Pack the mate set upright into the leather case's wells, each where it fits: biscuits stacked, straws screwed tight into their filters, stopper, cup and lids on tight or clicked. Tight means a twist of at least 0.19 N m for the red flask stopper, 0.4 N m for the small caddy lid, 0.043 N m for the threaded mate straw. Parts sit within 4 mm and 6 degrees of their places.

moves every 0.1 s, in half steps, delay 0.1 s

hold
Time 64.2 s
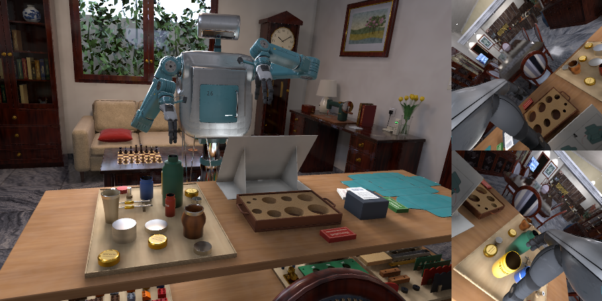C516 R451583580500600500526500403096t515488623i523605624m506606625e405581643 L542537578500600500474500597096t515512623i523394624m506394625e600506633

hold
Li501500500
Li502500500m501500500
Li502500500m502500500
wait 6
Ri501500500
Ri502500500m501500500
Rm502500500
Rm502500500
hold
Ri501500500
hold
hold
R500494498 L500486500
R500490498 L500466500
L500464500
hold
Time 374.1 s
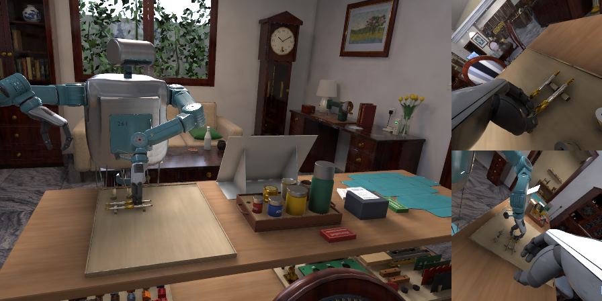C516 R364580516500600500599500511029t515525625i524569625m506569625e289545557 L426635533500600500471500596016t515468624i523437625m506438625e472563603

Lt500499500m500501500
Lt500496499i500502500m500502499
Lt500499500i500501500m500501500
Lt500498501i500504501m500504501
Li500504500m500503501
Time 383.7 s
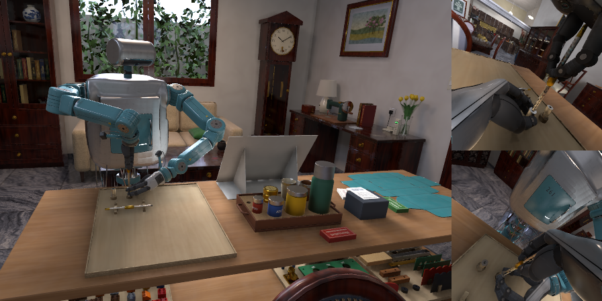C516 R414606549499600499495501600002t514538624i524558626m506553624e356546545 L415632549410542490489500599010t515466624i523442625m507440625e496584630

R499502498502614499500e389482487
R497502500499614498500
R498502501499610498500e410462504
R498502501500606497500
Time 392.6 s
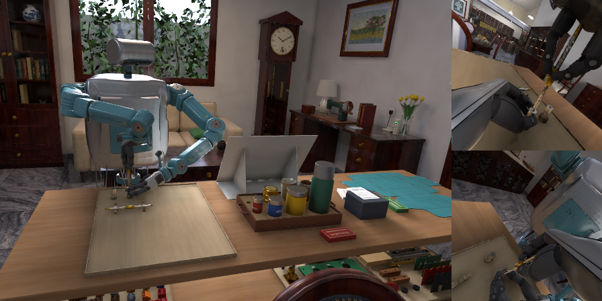C516 R415606549500600500443500582005t515537624i524559625m507556625e366549549 L415632549410542490489500599010t515466624i524442625m506441625e496584630

Ri498493497m499494497
hold
Rm500495498
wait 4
R500500500499504498500
R500500500499528498500
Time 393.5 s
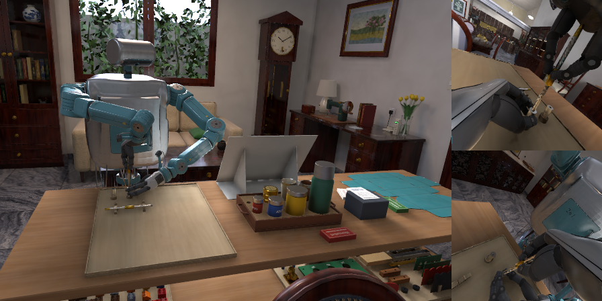C516 R415606549500600500443500582003t515538624i523559625m506554624e366549549 L415632549410542490489500599010t515466624i524442625m506441625e496584630

R499500498500558500500
R499500498500584500500e437500477
R499500498500602500500
R497500500500610500500e397494475
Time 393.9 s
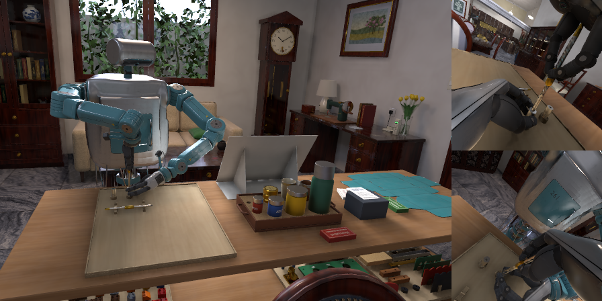C516 R415606549500600499485501599003t515538624i523558625m506554624e359549546 L415632549410542490489500599010t515466624i524442625m506441625e496584630

R497500500502610499500
R498500501502610499500e392484490
R498500501502610499500
R497500503500608497500e409462505
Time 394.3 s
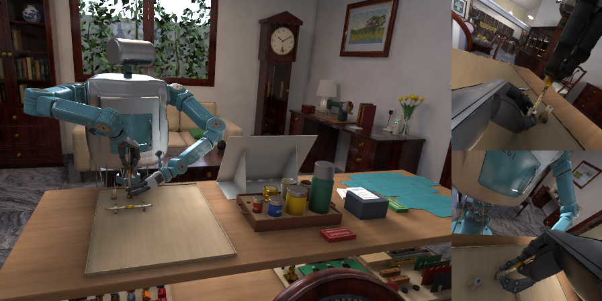C516 R414607549499600499560501580003t515538624i523558625m506554624e338548542 L415632549410542490489500599010t514466624i524442625m506440625e496584630

R498502501499604498500e436438511
R498502501500586497500
R498500501502568499500e487432513
R498500501502558499500
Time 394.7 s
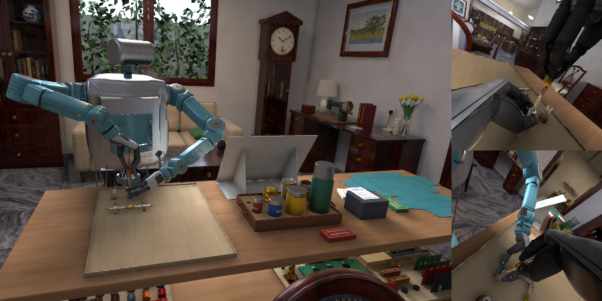C516 R414607549500600500597501525003t515538624i523558625m506554624e324537544 L415632549410542490489500599010t514466624i524442625m506440626e496584630

R498502501500554500500
R498502504500554500500e509472508
R498502504501556502500e491520495 Lt502486496m499509496
R500502500502560499500e486552486
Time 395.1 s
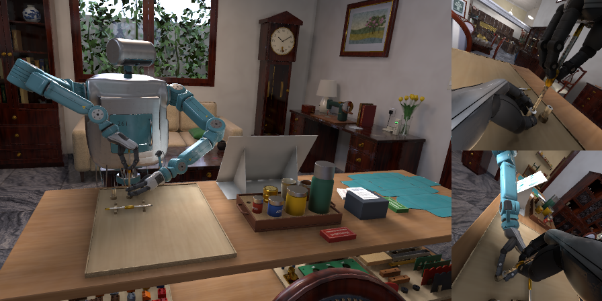C516 R414607550499600500599501487003t515538624i523558625m506554624e326525546 L415632549410542490489500599010t514466624i524442625m506440626e496584630

R500502497500566500500e496558485
R500502497500584500500
R502500499500600500500
R500500500500610500500
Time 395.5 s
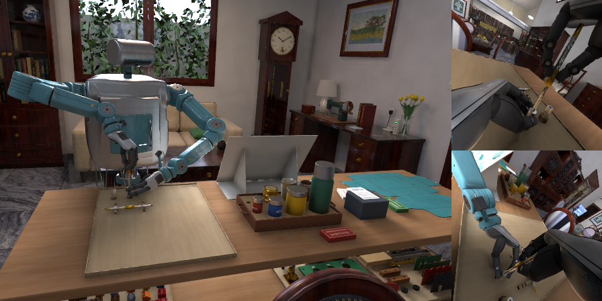C516 R414607549500600501579501438003t515538624i523558625m506554624e326535544 L415632549410542490489500599010t515466624i524442625m506441625e496584630

R500500500498614501500e604506501
R500502500498614501500e611494510
R501502502498612501500
R500500500500612503500e595516518
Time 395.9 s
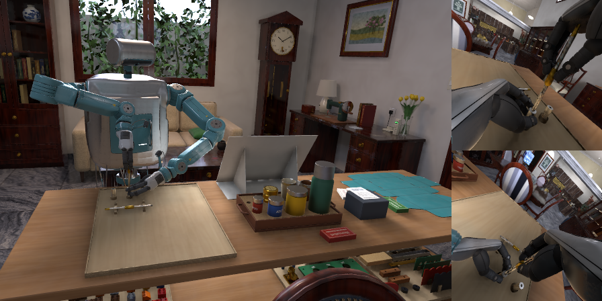C516 R414607549501600501511500401003t515538624i523558625m506554624e345536544 L415632549410542490489500599010t515466624i524442625m505441625e496584630

R498502501500612503500e585518521
R500502503500612503500e581496530
R501502504501610502500e573472536
R501500502501598502500e559468534
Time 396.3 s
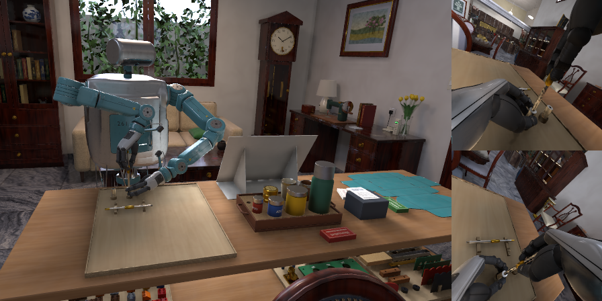C516 R414607550501600500430500429003t515538624i523558625m506554624e366536550 L415632549410542490489500599010t515466624i524442625m505441625e496584630

R500500500501578502500t501509497i499494498m500497499
R500500500500544500500t500503499i500498499m500499499
R500500500500516500500t500499500i500501500m500501500
Rt500499500i500501500m500501500
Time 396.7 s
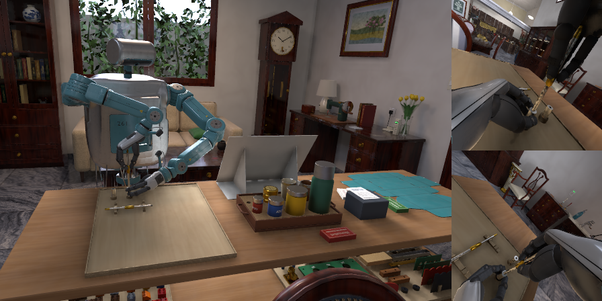C516 R414607550501600500409500459004t514538624i524559625m506555624e371535553 L415632549410542490489500599010t515466624i524442625m505441625e496584630

Rt500498500i500502500m500502500
Rt500498500i500502500m500503500
Rt500495500i499505500m500507500
Rt501495500i500505500
Ri500502500
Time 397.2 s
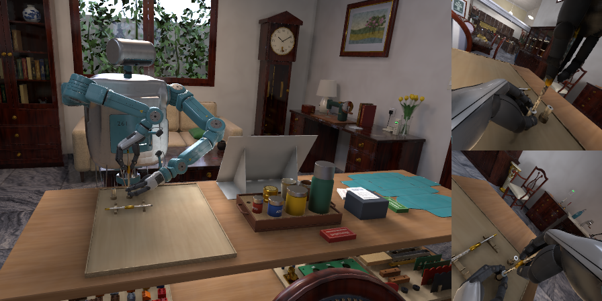C516 R414607550500600500409500459011t514534624i524562625m506559624e371535553 L415632549410542490489500599010t515466624i524442625m505441625e496584630

Ri500499500m501502500
Rt500499500m501501500
Rm500501500
R500500500500496500500m500501501
R500500500500472500500e496484501
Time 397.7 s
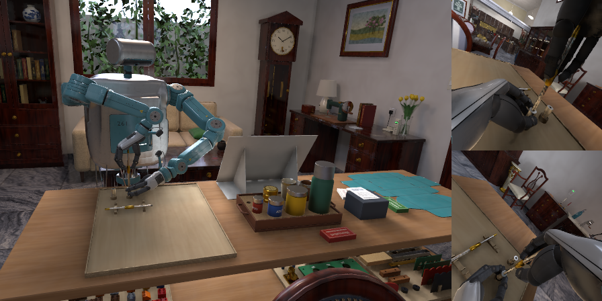C516 R414607550500600500409500459018t515530624i523564625m507563625e371535553 L415632549410542490489500599010t515466624i524442625m505441625e496584630

R500500500500442500500
R500500500500416500500 Lt500486495i499507497m500508496
R499500498500400500500
R500500500502392499500e445466486
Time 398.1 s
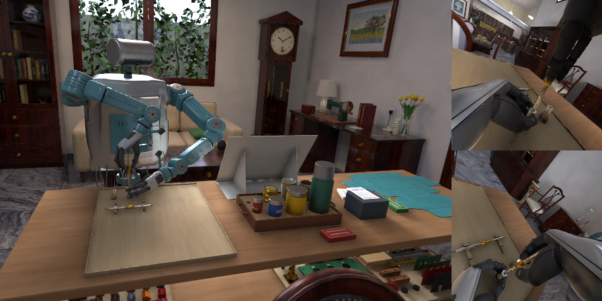C516 R414607549500600500430500429019t515530624i523564625m506564625e368531552 L415632549410542490489500599010t515466624i524442625m506441625e496584630

R500498500502390499500
R498498501500390500500
R498500501500390500500e410486481
R499500498500390500500
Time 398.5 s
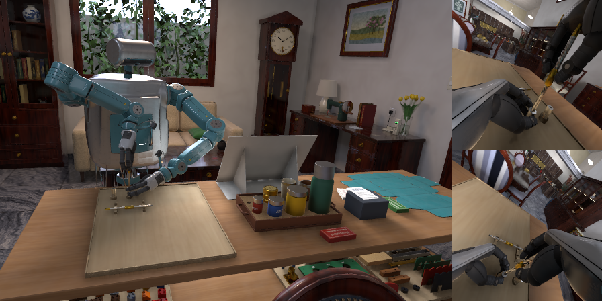C516 R414607550500600500501500400019t515530624i523564625m506564625e354526549 L415632549410542490489500599010t515467624i524442625m506441625e496584630

R499500498500390500500e397498488
R499500498502390499500e408494498
R499500498502396499500
R500500497502418499500
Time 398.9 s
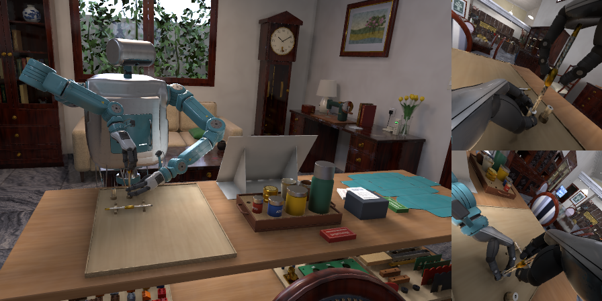C516 R414607550499600500572501431019t515530624i523564625m506564625e335524546 L415632549410542490489500599010t515467624i524442625m506441625e496584630

R500500497502444499500
R500500497502456499500
R500500500500458500500e520456518
R500500500501460502500e536450522
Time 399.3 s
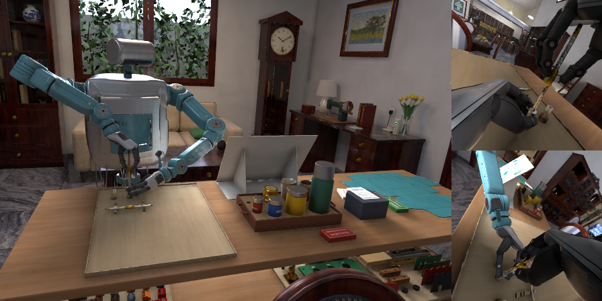C516 R414607550500600500596500472019t515530624i523564625m506564625e329521548 L415632549410542490489500599010t515467624i524442625m506441625e496584630

R502498496500462500500
R503500495499464498500
R500500497500464500500
R498502501501464502500e456590469
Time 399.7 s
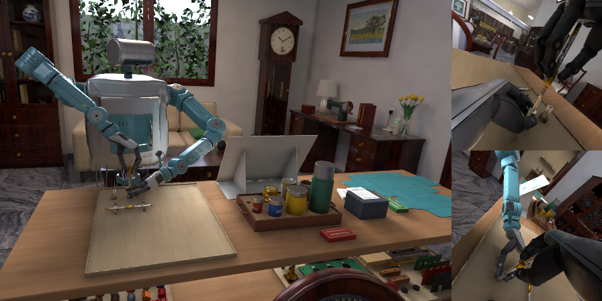C516 R414607549500600500600500500019t515530624i523564625m506564625e331517549 L415632549410542490489500599010t515467624i524442625m506441625e496584630

R498500501500464500500
R499500498500464500500e482570484
R500500500500448500500e497582484
R499502498500420500500
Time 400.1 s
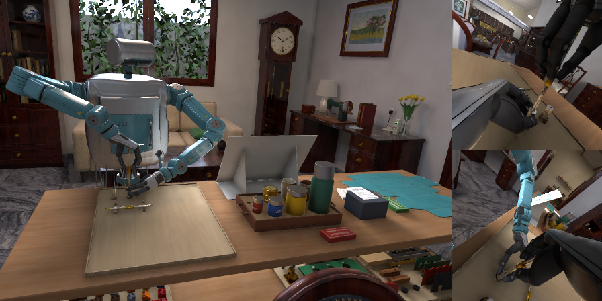C516 R414606549499600500597501525019t515530624i523564625m506564625e325533544 L415632549410542490489500599010t515467624i524442625m506441625e496584630

R499502498500398500500
R503500500502388499500
R503500500500388500500e598528500
R503500500500388500500
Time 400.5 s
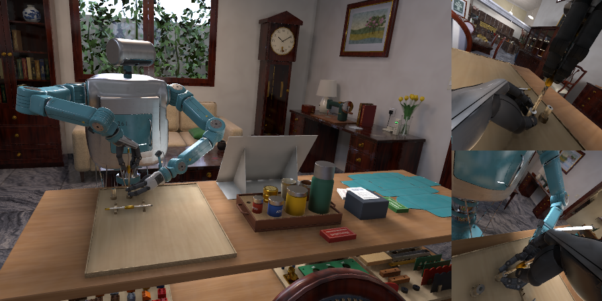C516 R414607549500600500561500579019t515530624i523564625m506564625e334548542 L415632549410542490489500599010t515467624i524442625m506441625e496584630

R501500502498388501500e606504516
R501502502498388501500e607492524
R502500499497398500500
R502498499497412500500e574486525
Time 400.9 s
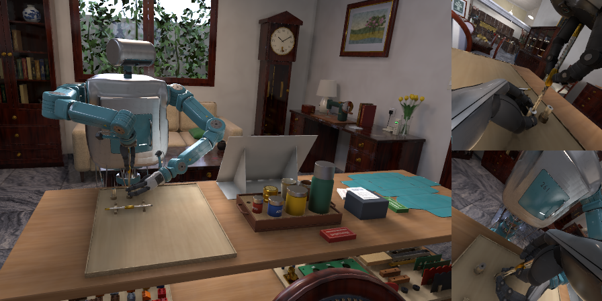C516 R414607550500600501486499599019t515530624i523564625m506564625e355550545 L415632549410542490489500599010t515467624i524442625m506441625e496584630

R500500497497438503500
R500500497497470503500
hold
hold
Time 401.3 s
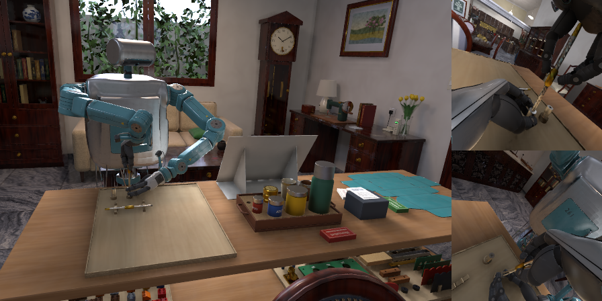C516 R414607550500600501444499583019t515530624i523564625m506564625e365548549 L415632549410542490489500599010t515467624i524442625m506441625e496584630

hold
hold
R503500500
R506500501t500502501i500499501m500497500
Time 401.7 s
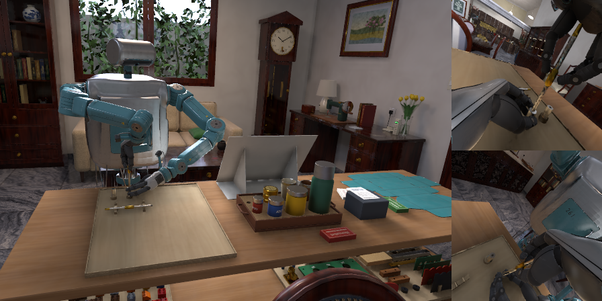C516 R414607549500600500444500583019t515530624i523564625m506564625e365548549 L415632549410542490489500599010t515467624i524442625m506441625e496584630

R506500501t500504501i500496501m500495500
Rt500505500i500495500m500495500
Rt500506500i500493500m500494500
Rt500506500i500493500m500494500
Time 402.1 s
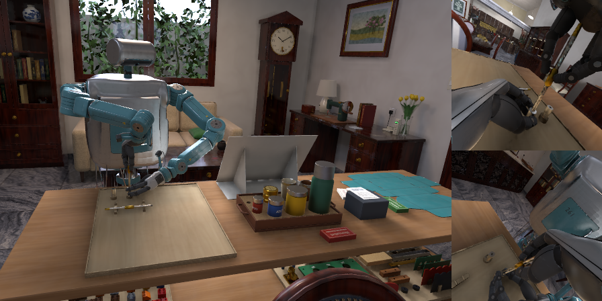C516 R415607549500600500444500583012t515533625i523560626m506560626e366548549 L415632549410542490489500599010t515467624i524442625m506441625e496584630

Rt500501500i500499500m500494500
Rt500500499m500494500
Rt501508498i499494498m500498499
Rt501514496i499491498m499498498 Lt501485495i498507498m500507497
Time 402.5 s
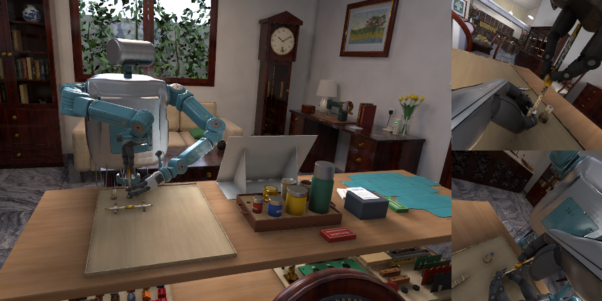C516 R415606549500600500444500583007t515534625i524558626m507554626e366548549 L415632549410542490489500599010t515467624i524442625m506441625e496584630

Rt501514496
Ri498491497m500497498
hold
hold
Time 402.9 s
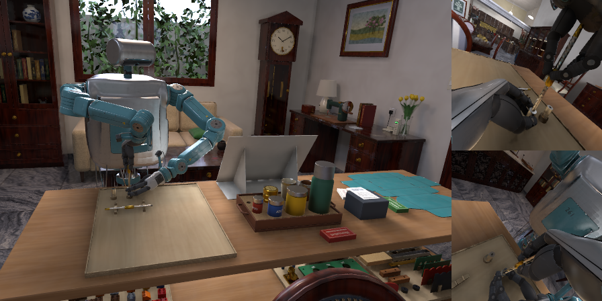C516 R415607549500600500444500583003t514537625i525557627m506553625e366548549 L415632549410542490489500599010t515466624i523442625m506441625e496584630

hold
Rt502513496i498490497
hold
Rt503513496
Ri497490496
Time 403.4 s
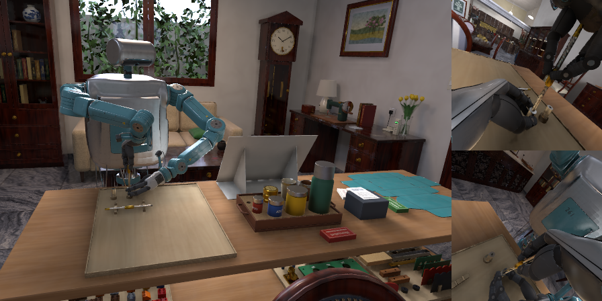C516 R415607549500600500444500583003t514537625i525557627m507553625e366548549 L415632549410542490489500599010t515466624i523442625m506441625e496584630

R500500500499504498500t503514495m499497498
R500502500497528500500
R499502498500558500500
R499502498500584500500i497489496m500497499e434502476
